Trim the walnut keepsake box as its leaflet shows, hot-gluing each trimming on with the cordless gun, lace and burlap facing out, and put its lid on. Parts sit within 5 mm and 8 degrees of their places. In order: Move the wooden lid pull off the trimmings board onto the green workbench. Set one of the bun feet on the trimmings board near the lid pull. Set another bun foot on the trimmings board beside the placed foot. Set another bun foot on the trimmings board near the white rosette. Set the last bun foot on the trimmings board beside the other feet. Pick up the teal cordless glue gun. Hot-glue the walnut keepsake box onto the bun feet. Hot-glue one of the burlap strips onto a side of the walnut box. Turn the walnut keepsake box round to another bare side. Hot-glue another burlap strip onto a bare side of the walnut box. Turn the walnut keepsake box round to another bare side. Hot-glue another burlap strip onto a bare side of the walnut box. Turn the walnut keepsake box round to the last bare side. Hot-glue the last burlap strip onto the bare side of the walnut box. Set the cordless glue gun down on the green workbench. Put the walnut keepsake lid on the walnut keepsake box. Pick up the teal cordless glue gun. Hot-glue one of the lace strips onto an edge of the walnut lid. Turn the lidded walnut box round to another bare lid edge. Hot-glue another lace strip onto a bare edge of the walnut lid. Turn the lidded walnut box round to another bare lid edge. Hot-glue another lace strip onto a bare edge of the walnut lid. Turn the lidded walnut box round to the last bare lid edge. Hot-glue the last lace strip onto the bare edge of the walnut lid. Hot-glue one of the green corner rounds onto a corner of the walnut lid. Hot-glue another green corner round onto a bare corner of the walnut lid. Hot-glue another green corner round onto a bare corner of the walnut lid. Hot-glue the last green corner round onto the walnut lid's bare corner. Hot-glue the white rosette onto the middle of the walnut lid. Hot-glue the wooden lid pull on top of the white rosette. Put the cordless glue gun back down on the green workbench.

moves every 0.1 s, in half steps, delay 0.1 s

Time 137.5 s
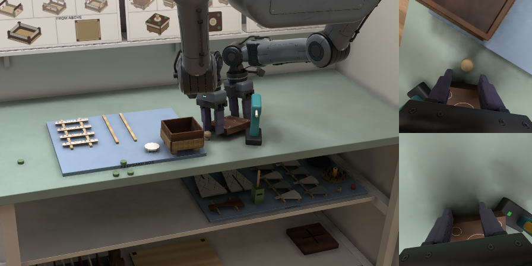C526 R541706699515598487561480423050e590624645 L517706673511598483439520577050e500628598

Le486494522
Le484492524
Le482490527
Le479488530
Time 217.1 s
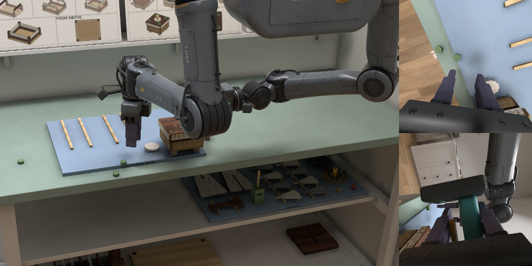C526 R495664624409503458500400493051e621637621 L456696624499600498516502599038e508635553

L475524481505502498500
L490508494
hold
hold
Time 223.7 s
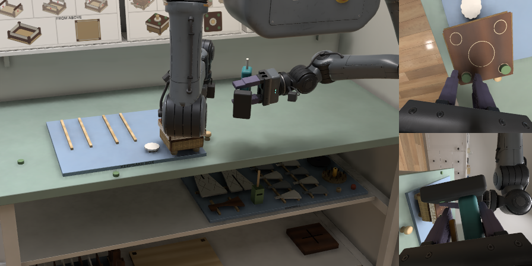C526 R527663647406512468496403476051e646629625 L502684642500600499507501600029e495636552

Le470500498
Le464500504
Le465500507
Le466498508
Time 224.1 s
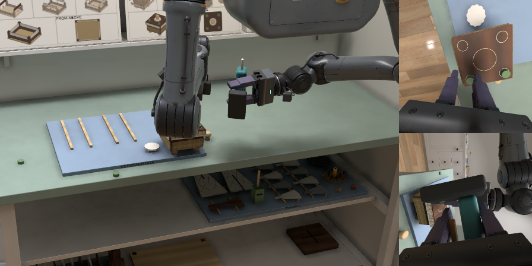C526 R525662647406511467496403477051e645630625 L500682641500600499505501600029e488636553

R488500497 L490500494499498502509e473498502
R451502488496498500500 L456500471495492502500e488492476
R411502480491496501500 L421504445493488501500e502488453
R387502475490494502500 L403510436490484502500
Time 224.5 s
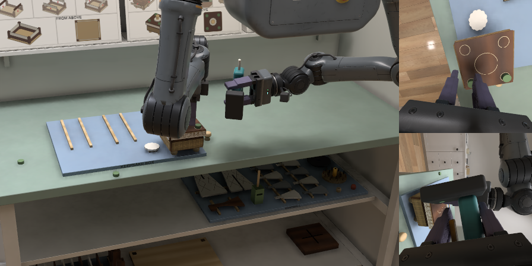C526 R518663645406510466497402479051e637633626 L494682637499600496501504600029e485634548

R384504476491496501500 L401518437488482504500
R388502477491496501500 L402526444490482502500
R389502475489494500500 L401534446495482502500
R389502475491496501500 L402542448498480504500
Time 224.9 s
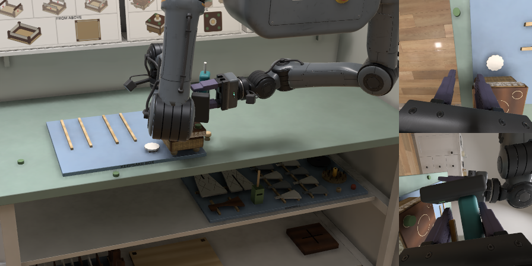C526 R492664639408506462499401487051e615637630 L472687623499599489488510599038e491633540

R398502479491496501500 L407550453504478502500
R424502484 L417556459513478501500
R454502492496498498500 L432554465516478502500
R481502494 L459540474513484501500
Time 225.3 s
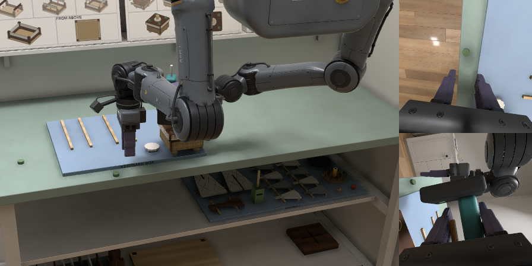C526 R472664635409504459500400492051e598636633 L453697613500600495472505596038e510633547

L478524486508492501500
L491510496504496502500
hold
L499500502
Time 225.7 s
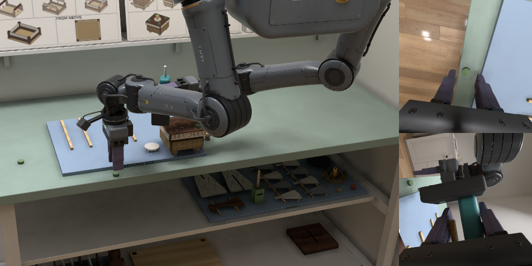C526 R471664634409504459499400493051e597635633 L448702610500600500466500594038e516633552

hold
hold
L499494502
L499484502500496500500
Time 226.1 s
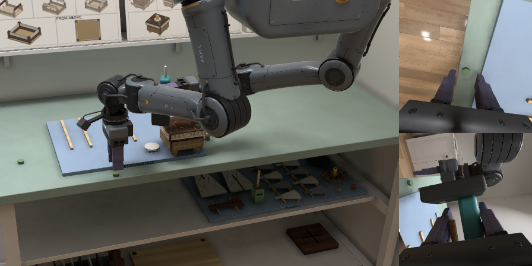C526 R471664634409504459499400493051e597635633 L448701610500600500466500594038e516633552

L498472506500486500500
L495466511500472500500
L493462521500456500500
L491460527500446500500
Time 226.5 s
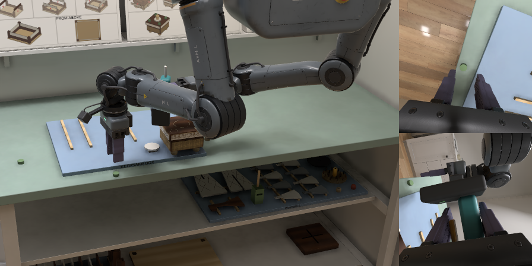C526 R471664634409504459499400493051e597635632 L447694612500600500447500585038e510634550

L488460528500442500500e440506492
L489460526501442498500e439506496
L492464525501446498500
L493470521500454500500
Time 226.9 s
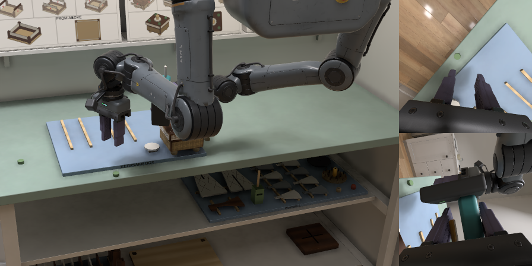C526 R471664634409504459499400493051e597635632 L445686618500600500416500554038e498635548

L495480513500470500500
L498490506500484500500
L500496504
hold
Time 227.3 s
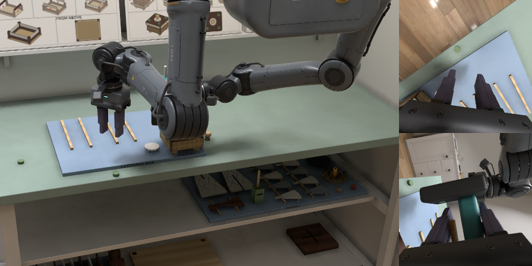C526 R471664634409504459499400493051e597635633 L445683620499600500409500541038e493635548

hold
hold
L499500502
L499496508501508498500
L496490520501518498500e507506520
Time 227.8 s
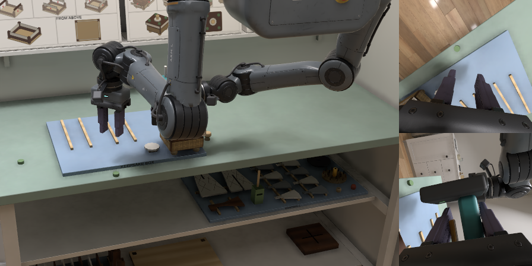C526 R471664634409504459499400493051e597635633 L444682621500600500410500543038e493635549

L495484533501526498500e511508531
L495478537500534500500e511508537
L495476537500538500500e512508540
L495478533500534500500e510506539
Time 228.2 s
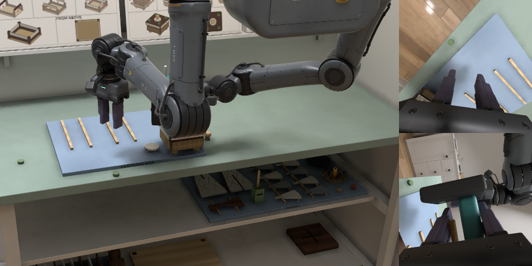C526 R471664634409504459499400493051e597635632 L443678628501600500423500564038e495637557

L496482526499528502500e510504532
L497488518499520502500e508502523
L499494508500510500500
hold
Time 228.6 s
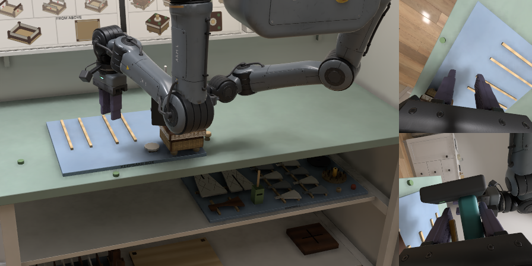C526 R471664635409504459499400493051e597635633 L443675633500600500434500575038e496638562

L500500500
hold
hold
Le509502504
Le522502514
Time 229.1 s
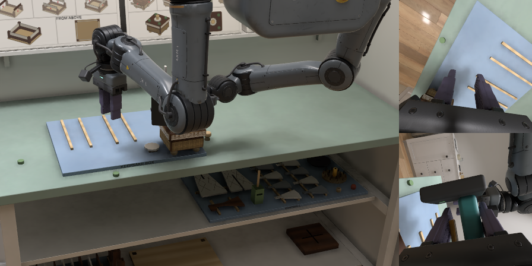C526 R471664634409504459499400493051e597635633 L443675632500600500434500575038e497638563

Le529500523
Le530498526
R499500502 Le530498528
Le528498531
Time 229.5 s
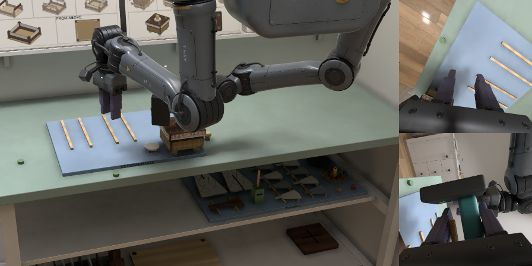C526 R471664635409504459499400493051e597635633 L443675633500600500434500575038e503638568

Le526498532
L500504496499504502500e520498524
L500516485498510504500
L500534468494520504500
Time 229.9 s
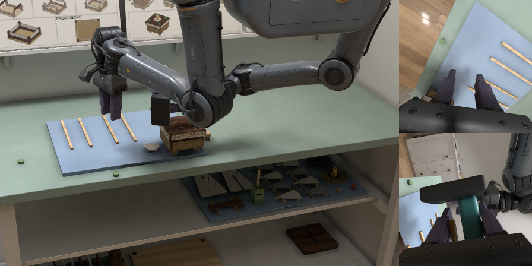C526 R471664635409504459499400493051e597635633 L443677631499600499436500577038e508637572

L503558445490532504500
L507574431490538502500
L515584428496534498500
L519580434504526495500
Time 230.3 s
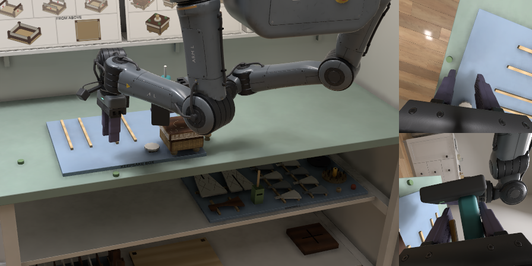C526 R471664635409504459499400493051e597635633 L445692618497600494458504591038e509636559

L520564452511518494500
L517544470510508496500
L508520486505502498500
hold
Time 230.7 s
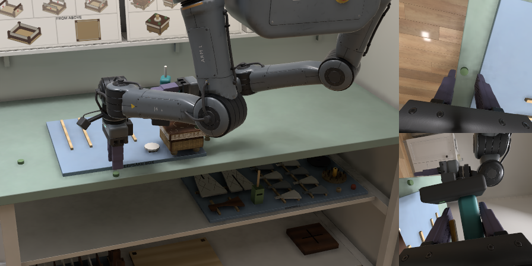C526 R471664635409504459499400493051e597635633 L448702610500600500466500594038e514634554

L499498502
hold
R500500500500500500490 L500502500
R500502500 L500510500
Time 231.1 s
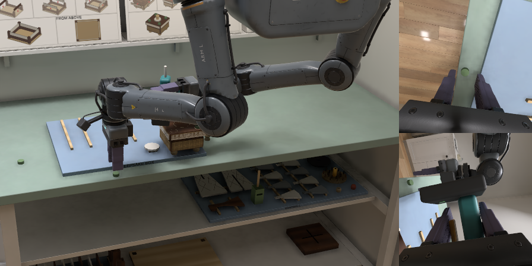C526 R471664635409504459499400493051e597635633 L448702610500600500466499594038e514634554

R500506500497500501500 L500520500
R499506502 L500530500
R499504502 L500532500
R500502500500500500490 L500522500
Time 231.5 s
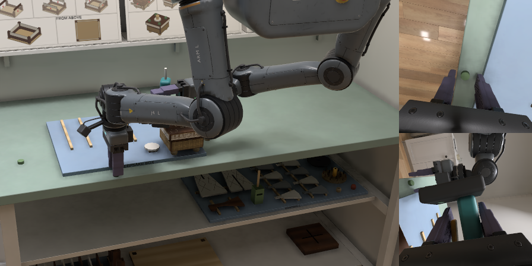C526 R471666635409503459500400494049e597635633 L448708610500600500466500594038e510634550

R500500500500500500490 L499512502
R500500500500502500490
R499500502500500500490
R500500500500500500490
